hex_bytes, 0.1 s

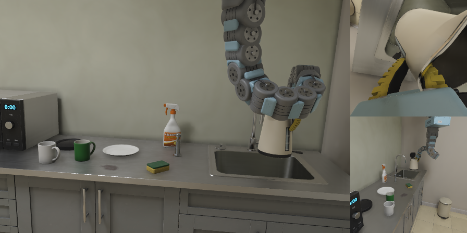R 559 291 1322, 4 97 25, -63 -17 76, 1. Base. Camera 1462, 1 19 98, 100 -4 0

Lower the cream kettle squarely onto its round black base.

7E97DC755800800800FFF800800800
